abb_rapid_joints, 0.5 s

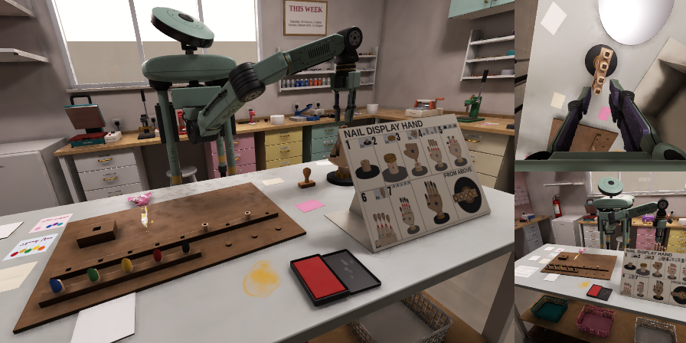R joints -16 119 -84 67 -65 106 -25, 557 464 254, 0 1 -100, 91 41 1, 30. Torso joints 610. Base. Camera 1282 -126 378, -89 31 -34, 34 94 -6
MoveAbsJ [-16.2,118.9,-83.6,67.3,-65.1,105.6,-25.4], vmax, fine, tool0;
g_MoveTo 30.5;
Set_torso [610.3];
Set_base [0.0,0.0,0.0];

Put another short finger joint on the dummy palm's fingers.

MoveAbsJ [4.1,117.6,-76.9,84.7,-62.5,103.8,-26.3], vmax, fine, tool0;
